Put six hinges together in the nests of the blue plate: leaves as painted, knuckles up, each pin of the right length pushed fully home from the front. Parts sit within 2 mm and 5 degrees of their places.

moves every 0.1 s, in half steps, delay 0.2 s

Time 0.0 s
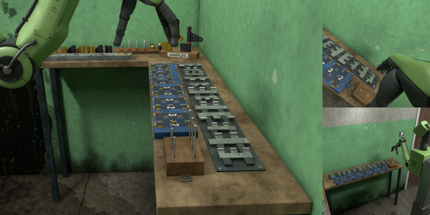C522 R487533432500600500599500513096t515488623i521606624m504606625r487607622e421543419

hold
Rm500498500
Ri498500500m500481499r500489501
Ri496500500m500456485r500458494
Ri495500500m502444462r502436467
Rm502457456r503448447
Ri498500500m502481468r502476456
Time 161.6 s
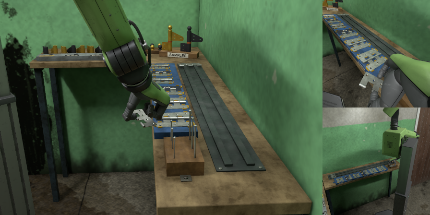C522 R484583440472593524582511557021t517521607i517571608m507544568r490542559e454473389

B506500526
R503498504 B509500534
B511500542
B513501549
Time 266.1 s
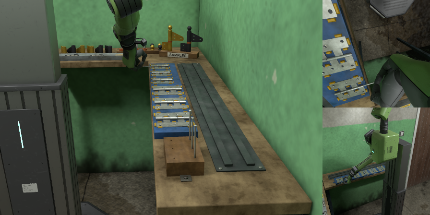C522 R476589608559535573443582507000t517538607i519552608m507544574r490540566e469518510

R496490507516560556500t500501499i500498499r500500499
R497490510516560556500t501502498i501497498m500500497r500500497
R497488510515558558500i501496498
R496486512515558558500m500500497r500500497
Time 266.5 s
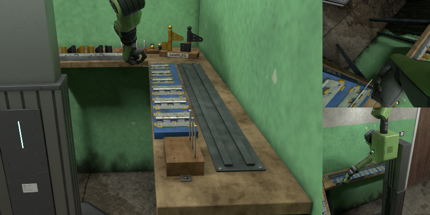C522 R476588609568554549427550547000t517540607i519552608m507544574r490540566e471517512

R498488512513556557500t500502499i500497499m500500497r500501498
R500492513512552551500m500500497r500501498
R502496513509544543500r500501498
R503500511506534532500
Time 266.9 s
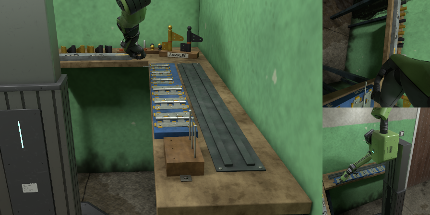C522 R475586611557577529441514580000t518540606i519551608m507544570r490541562e476515513

R501500507503522520500
Ri500498499
R500500500t500502499
hold
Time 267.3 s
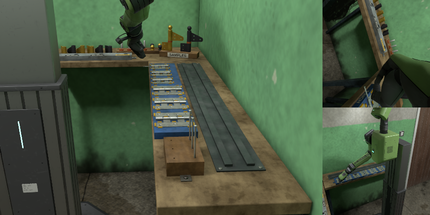C522 R475586612545587521459500591000t517540606i519551608m507544568r490541561e477514515

hold
Ri500499499
hold
R497508501t501501499i501499499
R496518500
R494528499500498500500t500501499
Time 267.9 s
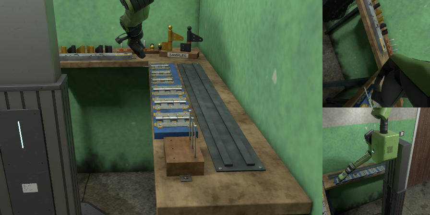C522 R475587612546587521459500591000t517540606i519551608m507544568r490541561e476515515

R494534499
R496532500
R500524500t500502499
R504518500
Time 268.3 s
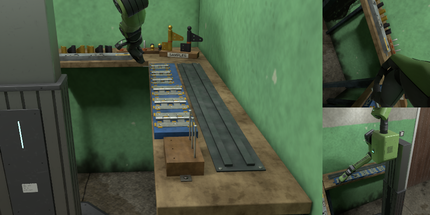C522 R474593612545587521458500591000t517539606i520551607m507544568r490541561e471518516

R509512500
R513506500500502500500
R518500500500504500500i500498499
R522500500500504500500
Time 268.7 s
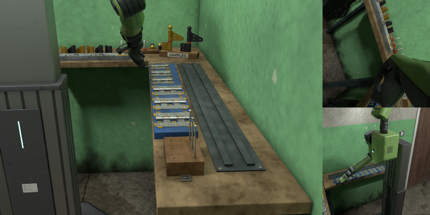C522 R476596612546586521458500591000t517539606i520551607m507544568r490541561e471519517

R527500500500504500500
R529498501500504500500
R526498502500504500500
R521500502500504500500
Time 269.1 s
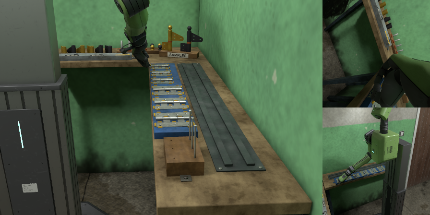C522 R481596612546587519461500592000t517539606i520551607m507544568r490541561e474517518

R514500503
R508500502500502500500
R506500501
hold
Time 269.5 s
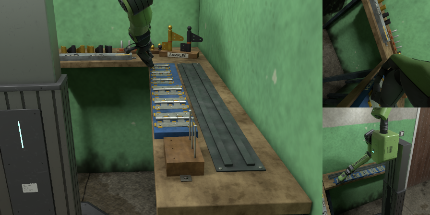C522 R484596612546587518463500593000t517539606i520551607m507544568r490541561e476516519

hold
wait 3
R496500500
R489496499500498500500
R485488499
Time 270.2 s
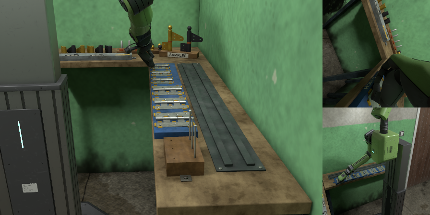C522 R485596612547587518463500593000t517539606i520551607m507544568r490541561e476516519

R486478497500496500500i500499499
R499468493504488497500t500499500i499502500m500500501r500500501
R518462487508476493500t500494501i499508500m500500504r500499504
R539464482515456488500t500491502i498512501m500500506r500499505
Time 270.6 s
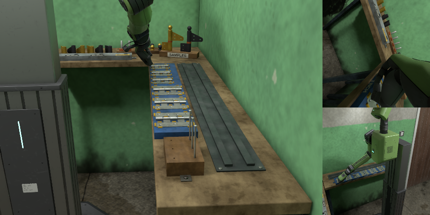C522 R482593612546586520461500592000t517539606i520551607m507544568r490541561e478514517

R550468481523438483500t500492501m500500502
R552470482528432481500t500495500m500500502r500500502
R547468484530434477500t500499499
R546466481532440478500
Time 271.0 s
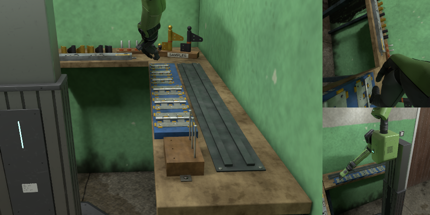C522 R491585609543577548430495571007t517531607i518563608m507544573r490540565e492499515

R546464477533448479500
R550464470533454479500
R553460462533460481500
R550458461532466483500
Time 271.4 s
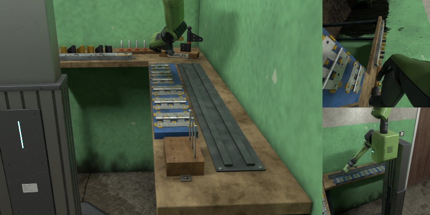C522 R501576606526555579406496533008t517531607i518564608m507543574r490540566e498493517

R544456464531472484500
R532460474529478488500
R520468483523484491500
R508482493513492496500
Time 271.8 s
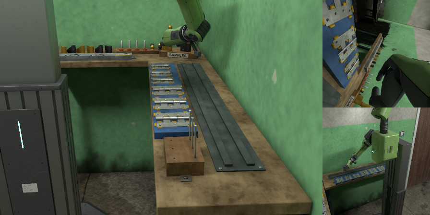C522 R511567598510533594401504509008t517531606i518564608m507543574r490540566e500491520

hold
hold
hold
B498500498
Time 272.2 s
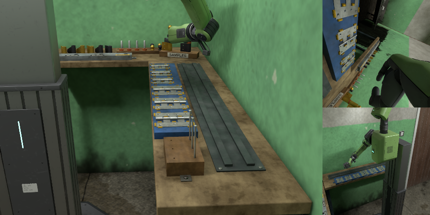C522 R512563597506524597400506505008t517531606i518564608m507543574r490540566e500491520

B492500493
R499500497 B483500485
B473501477
R501498489 B464501469
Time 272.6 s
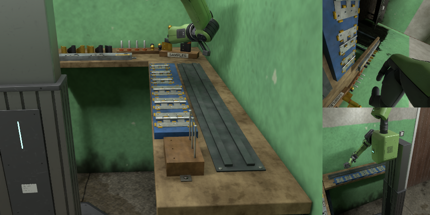C522 R513563594507525597400506506008t517531606i518564608m507543574r490540566e500491514

B456501464
B450502459
B444502452
R499500497 B439503449
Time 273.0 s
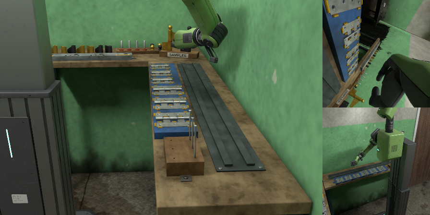C522 R521563563517525595401506516008t517531606i518564608m507543574r490540566e499491484

B435503446
B433504443
R498498499 B432504442
B431504443
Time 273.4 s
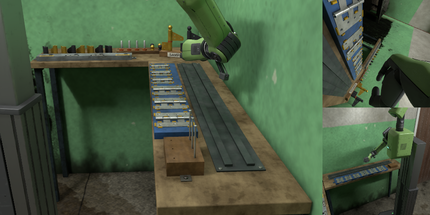C522 R527563514532525591405506531008t517531606i518564608m507543574r490540566e493491437

B433504446
B435503447
B439503450
B444503453
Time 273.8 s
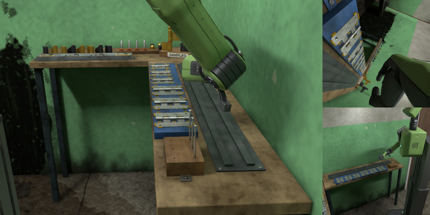C522 R524563459548525584412506548008t517531606i518564608m507543574r490540566e477491391

B450503457
B457502465
B464501472
R501500507 B473501479
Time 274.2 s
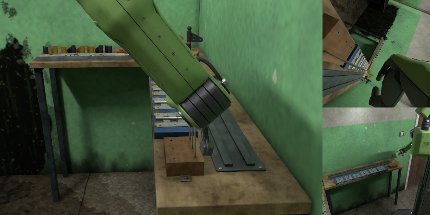C522 R515563415559524577420506560008t517531606i518564608m507543574r490540566e460491357

B482501485
R503500506 B491501492
hold
hold
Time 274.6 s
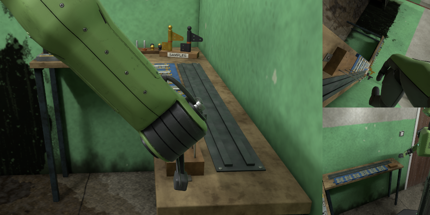C522 R509563398563524573424506564008t517531606i518564608m507543574r490540566e453491346

hold
hold
hold
R498500499
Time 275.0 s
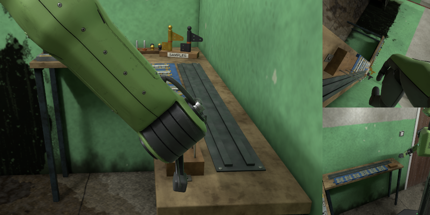C522 R510563399563525573424506564008t517531606i518564608m507543574r490540566e453491346

hold
hold
R499508506500504500500 B500500500
R495518513503508499500
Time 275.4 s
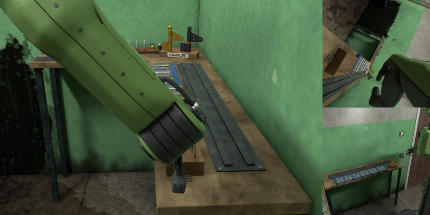C522 R509563398564525573424506564008t517531606i518564608m507543574r490540566e453491345

R492530520503514499500
R492536525503516499500
R495536531504518500500
R499534533504518502500
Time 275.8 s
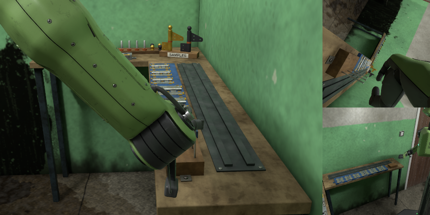C522 R509568401569523568429506570008t517531606i518564608m507543574r490540566e449497347

R503526529502514501500
R507516522500510500500
R514510516500508500500
R518508516500508500500
